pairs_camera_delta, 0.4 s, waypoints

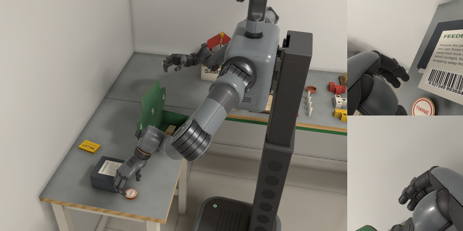R -9 -236 1799, -42 61 -67, -90 -34 26, 34, tips 17 21 124, 26 72 125, 6 72 124, -15 73 121. L -174 263 1440, 0 79 61, 79 -37 48, 67, tips 17 -5 124, 27 -88 125, 6 -88 125, -16 -88 121. Base. Camera 1152, -1 -80 -61

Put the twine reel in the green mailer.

R: position x=+0 y=+0 z=+0 grip=-1 thumb thumb_x=+0 thumb_y=+0 thumb_z=+0 index index_x=+0 index_y=+0 index_z=+0 middle middle_x=+0 middle_y=+0 middle_z=+0 ring ring_x=+0 ring_y=+0 ring_z=+0 | L: position x=+3 y=+48 z=+39 rotation rx=+0.5 ry=-0.6 rz=+0.1 grip=+1 thumb thumb_x=+0 thumb_y=-1 thumb_z=+0 index index_x=+0 index_y=+1 index_z=+0 middle middle_x=+0 middle_y=+0 middle_z=+0 ring ring_x=+0 ring_y=+0 ring_z=+0 | base forward=+0 left=+0 turn_left=+0.0
